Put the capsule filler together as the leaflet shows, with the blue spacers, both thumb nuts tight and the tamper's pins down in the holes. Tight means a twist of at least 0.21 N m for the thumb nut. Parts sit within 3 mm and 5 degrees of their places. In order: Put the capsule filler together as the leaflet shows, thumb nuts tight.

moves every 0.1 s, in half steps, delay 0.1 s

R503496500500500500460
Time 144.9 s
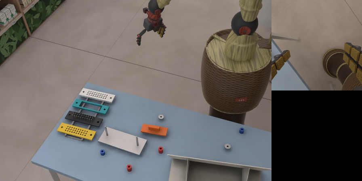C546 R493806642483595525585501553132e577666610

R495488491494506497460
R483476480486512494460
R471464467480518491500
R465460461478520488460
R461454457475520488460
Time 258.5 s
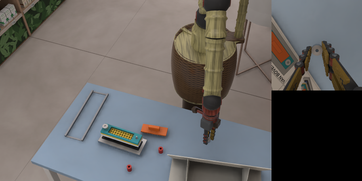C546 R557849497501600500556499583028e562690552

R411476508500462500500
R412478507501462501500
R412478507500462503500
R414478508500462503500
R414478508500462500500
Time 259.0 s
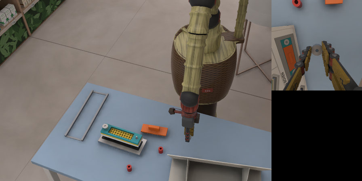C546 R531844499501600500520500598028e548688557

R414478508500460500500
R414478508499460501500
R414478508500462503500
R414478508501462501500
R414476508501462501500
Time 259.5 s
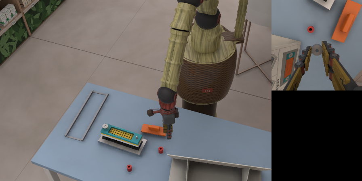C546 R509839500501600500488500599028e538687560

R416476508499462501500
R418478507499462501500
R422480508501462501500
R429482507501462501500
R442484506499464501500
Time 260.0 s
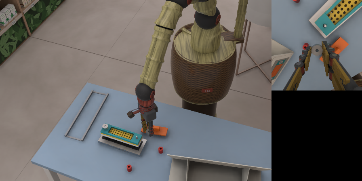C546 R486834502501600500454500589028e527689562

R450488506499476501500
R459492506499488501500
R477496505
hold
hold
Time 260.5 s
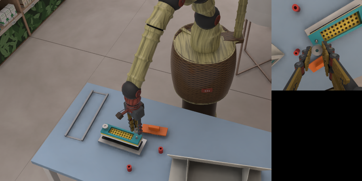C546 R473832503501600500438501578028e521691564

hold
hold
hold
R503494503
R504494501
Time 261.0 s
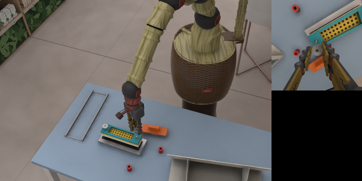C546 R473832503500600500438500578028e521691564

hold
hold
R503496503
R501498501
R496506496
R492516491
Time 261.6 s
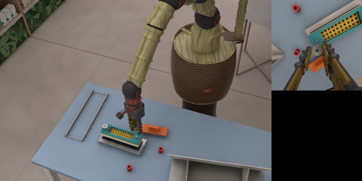C546 R474832503500600500438500578028e522691564

R494522494
R500522500
R503516503
R503512503
R503512503
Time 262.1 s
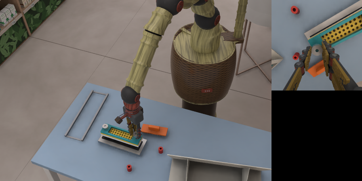C546 R472838501500600500438500578028e519695561

R503514503
R503512503
R501508501
hold
R501500501
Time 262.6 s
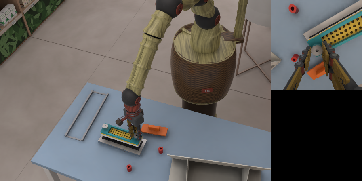C546 R472842502500600500438500578028e518697560

hold
hold
R501500501501546501500
R501500501501594501500
R501500501499612501500
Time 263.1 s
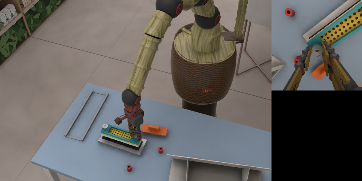C546 R472842501500600500457500590028e518698559

R501500501499614501500
R503500503501614501500
R503500503501614501500
R503500503500614500500
R503500503499614501500
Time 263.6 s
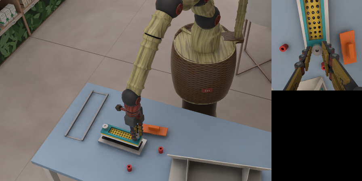C546 R472842501500600500556500583028e518698559

R503500503500614500500
R503500503500614500500
R503500503500614500500
R503500503501614501500
R504500501501614501500
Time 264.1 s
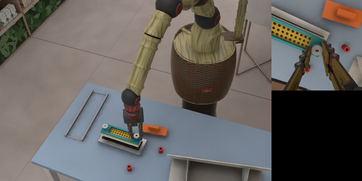C546 R472842502500600500600500493028e518698560

R504500501499614501500
R504500501499614501500
R504500501499614501500
R504500501500614500500
R504500501500614500500
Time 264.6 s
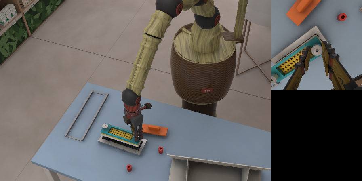C546 R472842502500600500544500410028e518698560

R504500501500614500500
R504500501501614501500
R503500500501614501500
R503500500500614500500
R501500501499614501500
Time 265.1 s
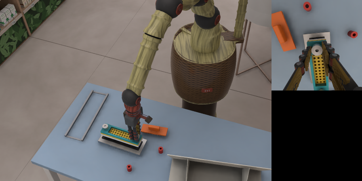C546 R472842502500600500445500417028e518698559

R501500501499614501500
R501500501499614501500
R501500501500614503500
R501500501501614501500
R501500501501606501514
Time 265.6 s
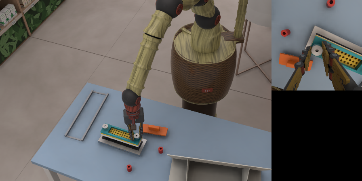C546 R472842502500600500400500506028e518698560

R500500503499568501500
R501500504499526501500
hold
hold
R501496501
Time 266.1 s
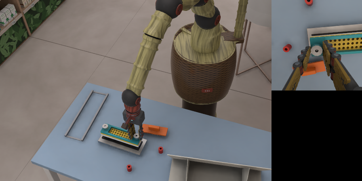C546 R472843502500600500411500545037e518698560

hold
hold
R503496503500492500500
R503496503500454500500
R501496501500412500500
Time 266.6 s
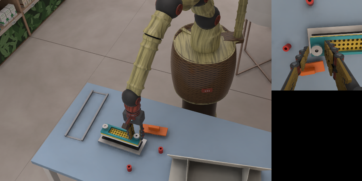C546 R472843502500600500408500539042e518698560

R501496501500392500500
R503496503500388500500
R503496503499386499500
R503494503499386499500
R500494503500388500500
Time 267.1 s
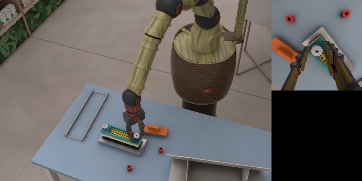C546 R472843502500600500418500443042e518698560

R503496503500388500500
R503496503501388499500
R503496503500388500500
R501496501499386499500
R503496503499386499500
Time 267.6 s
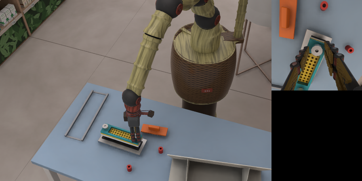C546 R472843502500600500507500400042e519697560

R501494501500388500500
R501494501500388500500
R501496501500388500500
R503496503500388500500
R503496503500386500500
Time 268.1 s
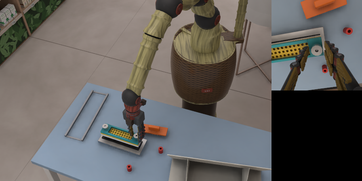C546 R472842502500600500590500456042e518697560

R501496501500386500500
R501496501500388500500
R503496503499388499500
R503494503499388499500
R501494504500388500500
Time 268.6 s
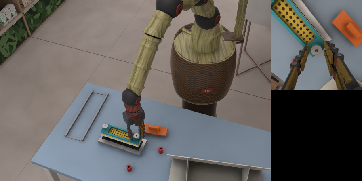C546 R472842502500600500583500556042e518697560

R501496501500386500500
R503496500500386500500
R501496501500388500500
R503496503499388499500
R503496503499388499500
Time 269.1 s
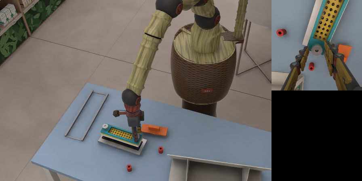C546 R472842502500600500482500598042e518697560

R503496503500396500480
R503496503500434500500
R503498503500476500500
R500498503500496500500
hold
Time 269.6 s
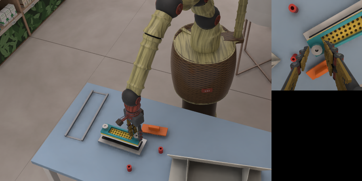C546 R472842502500600500437500577039e519697560

hold
R503496503
hold
R503496503500500500492
R503496503500508500500
R503496503500546500500
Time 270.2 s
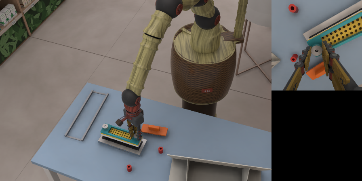C546 R472842502500600500438500579028e518697560

R503496503499588501500
R503496503500608503504
R503496503501612501500
R501496504500614500500
R501496504500614500500
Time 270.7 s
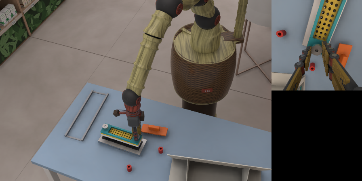C546 R472842502500600500527500596027e519697560

R501496504500612500500
R501496504501612501500
R501496504501614501500
R501496504500614500500
R501496504500612500500
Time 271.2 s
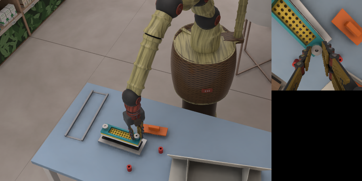C546 R472842502500600500594500535027e519697560

R501496504501612501500
R503496503501612501500
R503496503500614500500
R501496504500614500500
R501496504501612501500
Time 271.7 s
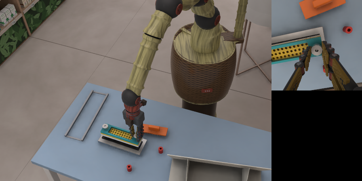C546 R472842502500600500577500436027e518697560

R503496503501612501500
R503496503501614501500
R503496503501614501500
R503496503501612501500
R503496503501612501500
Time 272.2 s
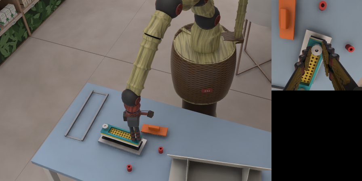C546 R472842502500600500483500401027e518698560

R503496503501614501500
R503496503501614501500
R503496503501612501500
R503496503499612501500
R503496503499612501500
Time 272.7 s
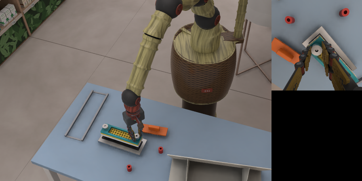C546 R472842502500600500406500465027e518698560

R503496503501614501500
R503496503501606501515
R503496503501566501500
R503496503500524500500
hold
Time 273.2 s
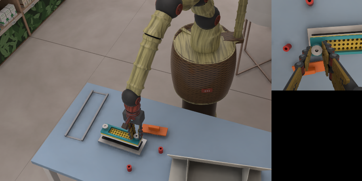C546 R472842502500600500410500544027e518698560

hold
hold
hold
hold
R501496501500492500500
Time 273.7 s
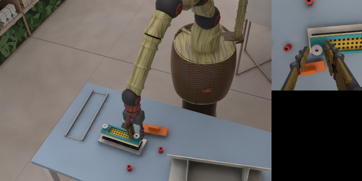C546 R472842502500600500410500545043e518698560

R501496501500454500500
R501496501500412500500
R503496503500392500500
R503496503499388499500
R503496503499388499500
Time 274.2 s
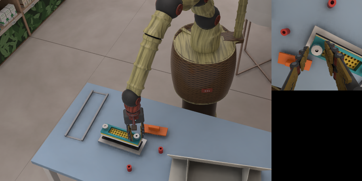C546 R472842502500600500404500472043e518698560

R500496503499388499500
R503496503500386500500
R503496503500386500500
R503496503500388500500
R501496501499388499500
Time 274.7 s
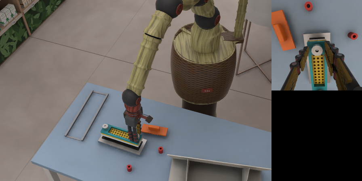C546 R472842502500600500467500406043e519698560

R501496501499388499500
R500496503500388500500
R503496503500388500500
R503496503500386500500
R503494503500386500500
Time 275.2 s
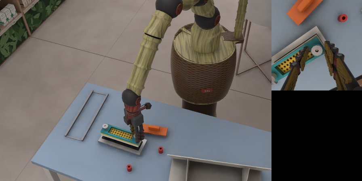C546 R472842502500600500564500424043e519697560

R501494501500388500500
R501496501499388499500
R503498503499388499500
R503496503500388500500
R503496503500386500500
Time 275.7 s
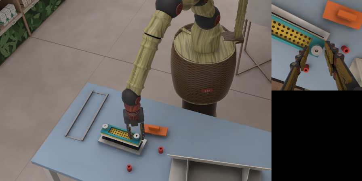C546 R472842502500600500596500528043e518697560

R501496501500386500500
R501496501500388500500
R501496501500388500500
R503496503500388500500
R503496503499388499500
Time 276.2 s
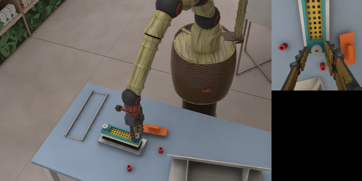C546 R472842502500600500524500597043e519697560

R503496503499388499500
R503496503500388500500
R503496503500394500479
R501496501500434500500
R501498501500476500500
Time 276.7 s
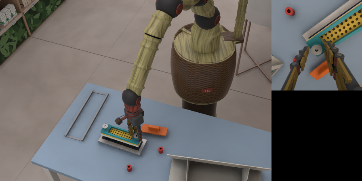C546 R472842502500600500438500579043e519697560

hold
hold
hold
R501496504
hold
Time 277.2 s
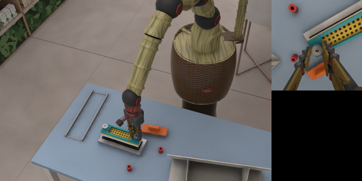C546 R472842502500600500437500578028e519698559

R501496504500500500493
R501496504500508500500
R501496504500546500500
R501496504500588500500
R501496504500610500504
R501496504500614503500
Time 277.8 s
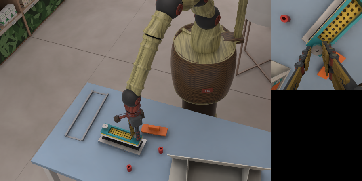C546 R472842501501600500485500599028e518698560

R501496504501614501500
R501496504500614500500
R503496506500614500500
R503496506501614501500
R504496504501614501500
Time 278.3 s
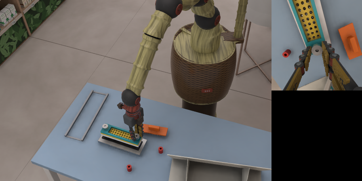C546 R472842501500600500571500570028e518697560

R504496504501616501500
R504496504500616500500
R504496504500614500500
R504496504500614500500
R504496504501614501500
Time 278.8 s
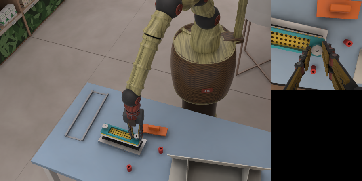C546 R472843502500600500593500464028e518697560

R503496503501614501500
R503496503500614500500
R503496503500614500500
R503496503500614500500
R503496503501614501500
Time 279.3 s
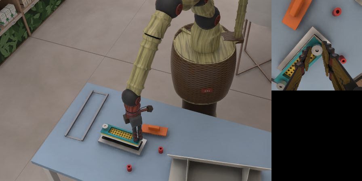C546 R472843502500600500514500401028e518698560

R503496503501612501500
R503496503501612501500
R501496501500614500500
R501496501499614501500
R501496501500612503500
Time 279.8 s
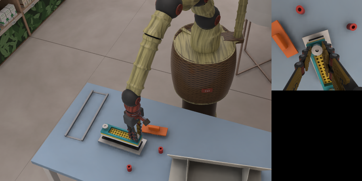C546 R472843502501600500421500438028e518698560

R501496501501612501500
R501496501501614501500
R500496503500614503500
R501496504500604503514
R501496504499566501500
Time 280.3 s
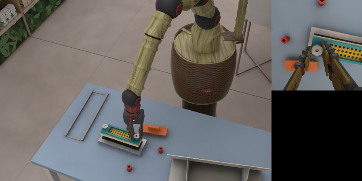C546 R472843502500600500406500535028e518698560

hold
R501496504501504501500
hold
hold
hold
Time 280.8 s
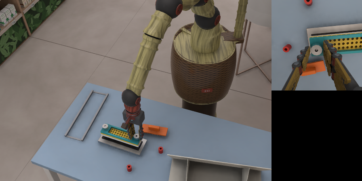C546 R472843502500600500411500545042e518698560

hold
R503496500500492500500
R501496501500454500500
R503496503499412499500
R503496503499390499500
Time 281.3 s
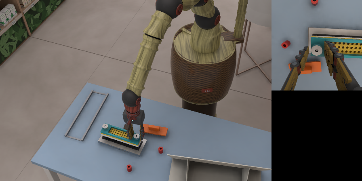C546 R472843502500600500403500524042e518698559

R503496503500386500500
R501496501500388500500
R501496501499388499500
R501496504499388499500
R501496504500388500500
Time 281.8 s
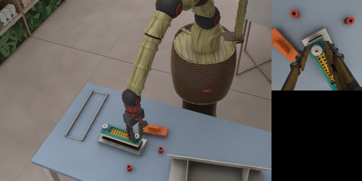C546 R472843502500600500431500428042e518698560

R503496503500386500500
R503496500500386500500
R503496503500388500500
R503496503500388500500
R501496504501388499500
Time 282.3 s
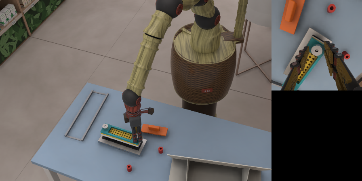C546 R472843502500600500538500407042e519697560

R501496501501388499500
R501496501499388499500
R501496501499386499500
R503496503500386500500
R503496503500388500500
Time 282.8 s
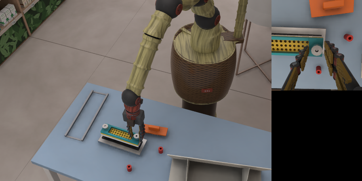C546 R472843502500600500597500476042e518698560

R503496503499388499500
R501496501499388499500
R501496501500388500500
R503496503500388500500
R503496503500386500500
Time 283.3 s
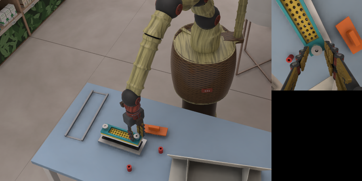C546 R472842502500600500570500572042e518698560

R503496503499386499500
R501496501499388499500
R501496501499388499500
R503496503500388500500
R503496503500396500480
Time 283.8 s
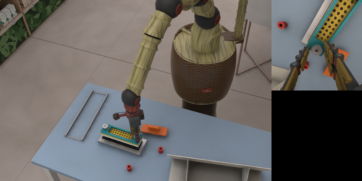C546 R472842502501600500472500596042e518698560

R503496503500434500500
R501498501
R503498503499496501500
hold
hold
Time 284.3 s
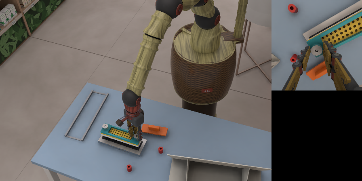C546 R472843502500600500437500578031e518698559

hold
R500496503500546500500
R500496503500594500493
R500496503500612500504
R500496503500614500500
